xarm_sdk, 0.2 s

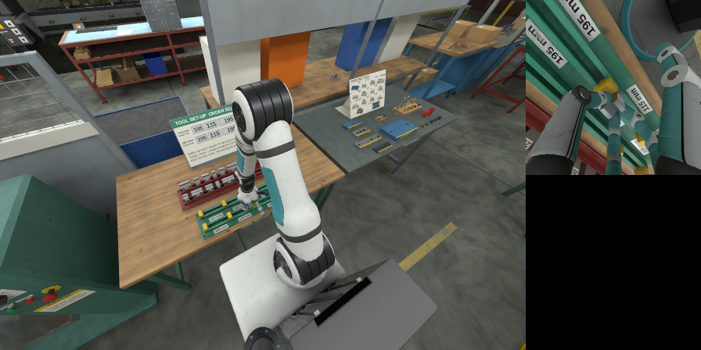R 433 -7 54, 0 -2 -100, 1 100 -2, 20, tips 0 -19 146, 89 -29 144, 9 15 146, -9 15 145, -96 -31 143. Camera 8 151 877, 54 -30 -79, -49 -87 0
arm.set_servo_cartesian([432.6, -6.6, 54.4, -178.8, -0.2, 179.4])
arm.set_gripper_position(107)
arm.move_thumb(0.0, -18.7, 145.8)
arm.move_index(89.4, -29.2, 144.4)
arm.move_middle(9.3, 15.1, 145.9)
arm.move_ring(-8.6, 15.1, 145.4)
arm.move_little(-95.7, -31.1, 142.6)

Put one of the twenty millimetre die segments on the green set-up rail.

arm.set_servo_cartesian([432.9, -7.5, 63.5, -178.8, -0.2, 179.5])
arm.set_gripper_position(106)
arm.move_thumb(0.0, -19.6, 145.8)
arm.move_index(91.7, -30.1, 143.6)
arm.move_middle(10.2, 14.0, 144.9)
arm.move_ring(-9.5, 14.0, 144.4)
arm.move_little(-97.1, -31.8, 141.8)
